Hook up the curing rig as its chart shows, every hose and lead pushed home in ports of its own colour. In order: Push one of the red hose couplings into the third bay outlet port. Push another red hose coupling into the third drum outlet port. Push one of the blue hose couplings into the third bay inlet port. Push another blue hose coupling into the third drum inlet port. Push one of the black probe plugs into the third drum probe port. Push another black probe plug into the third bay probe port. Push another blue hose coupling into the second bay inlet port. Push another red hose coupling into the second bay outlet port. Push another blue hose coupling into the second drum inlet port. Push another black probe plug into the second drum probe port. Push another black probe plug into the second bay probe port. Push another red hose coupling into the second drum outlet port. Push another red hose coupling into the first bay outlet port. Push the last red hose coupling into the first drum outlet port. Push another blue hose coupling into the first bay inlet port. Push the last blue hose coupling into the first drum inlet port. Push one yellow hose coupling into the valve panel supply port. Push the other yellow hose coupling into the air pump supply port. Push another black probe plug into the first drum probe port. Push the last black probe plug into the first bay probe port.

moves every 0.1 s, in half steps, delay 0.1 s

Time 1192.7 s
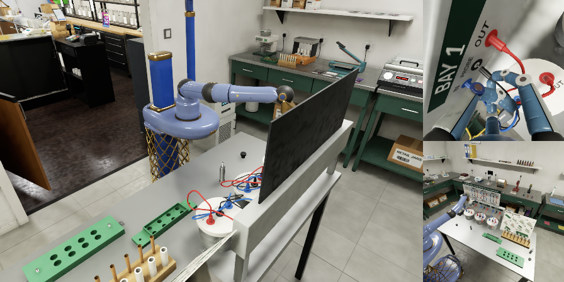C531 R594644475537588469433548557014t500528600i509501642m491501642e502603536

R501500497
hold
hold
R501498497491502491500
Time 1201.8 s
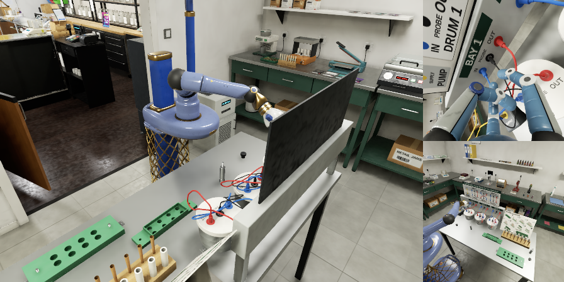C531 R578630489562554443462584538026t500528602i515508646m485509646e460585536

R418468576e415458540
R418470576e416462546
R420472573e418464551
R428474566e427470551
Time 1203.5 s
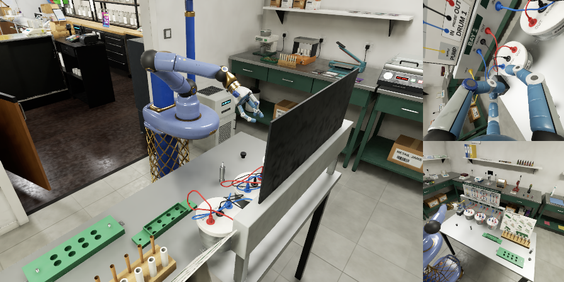C531 R552620514562555444461584538040t500512629i531518650m468518650e432573553

Rt500473516i518510499m482510499
Rt500470513i518510498m483510498
Rt500468509i514508498m487508498
Rt500467505i510506498m490506499
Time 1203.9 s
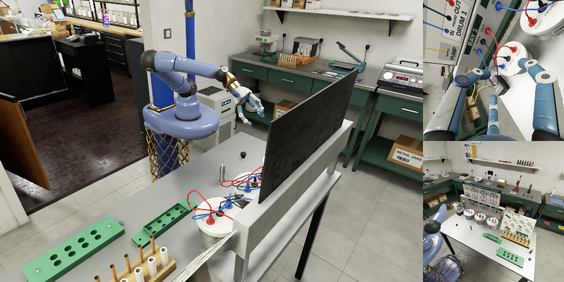C531 R552620514562555444461584539085t500476651i555532649m445532649e432573553

Rt500474500i508505499m493504499
Rt500474497i506504499m494503499
Rt500474495i506503499m494503499
Rt500480496i506503499m495503500
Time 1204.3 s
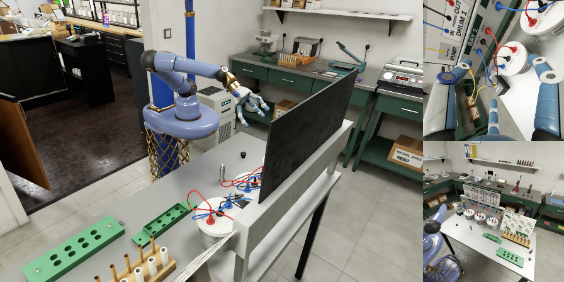C531 R552620514562555444461584539124t500439652i565538648m436537648e432573553

Rt500486497i505503499m495503500
Rt500490497m496502499
hold
Rt500498499
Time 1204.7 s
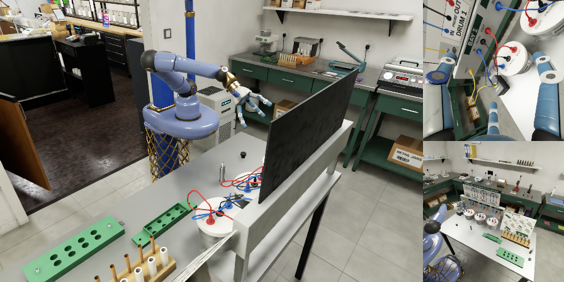C531 R552620514562555444461584538142t500419647i571541647m430540647e432573553

hold
hold
hold
hold
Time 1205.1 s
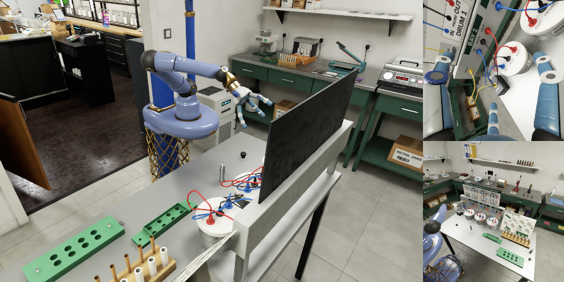C531 R552620514562555444461584538142t500418647i571541647m429541647e432573553

hold
hold
hold
hold
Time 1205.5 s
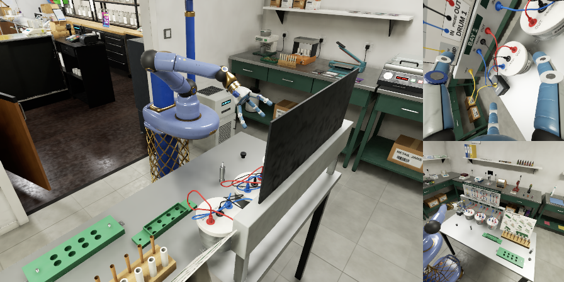C531 R552620514562555444461584538142t500418647i571541647m429541647e432573553

done
